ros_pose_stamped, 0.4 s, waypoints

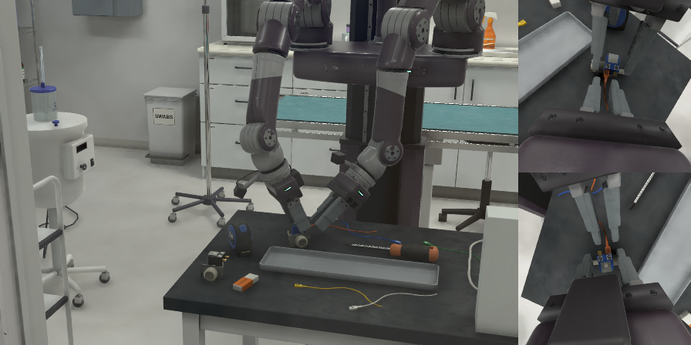R 448 -113 50, -25 35 -90, 81 58 0, 46. L 427 -69 45, 42 -58 -70, -81 -58 -1, 19. Base. Camera 1909 229 631, -91 -27 -30, -29 96 0
right_pose: {position: {x: 0.4479, y: -0.1127, z: 0.0500}, orientation: {x: -0.445, y: -0.868, z: -0.101, w: 0.198}}
right_gripper: {position: 0.0461}
left_pose: {position: {x: 0.4271, y: -0.0692, z: 0.0445}, orientation: {x: 0.820, y: -0.422, z: 0.345, w: 0.173}}
left_gripper: {position: 0.0189}
base: {forward: 0.0000, left: 0.0000, turn_left: 0.000}

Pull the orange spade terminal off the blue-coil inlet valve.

right_pose: {position: {x: 0.4480, y: -0.1125, z: 0.0481}, orientation: {x: -0.445, y: -0.868, z: -0.097, w: 0.198}}
right_gripper: {position: 0.0172}
left_pose: {position: {x: 0.4336, y: -0.0786, z: 0.0330}, orientation: {x: 0.820, y: -0.422, z: 0.345, w: 0.173}}
base: {forward: 0.0003, left: -0.0001, turn_left: 0.000}
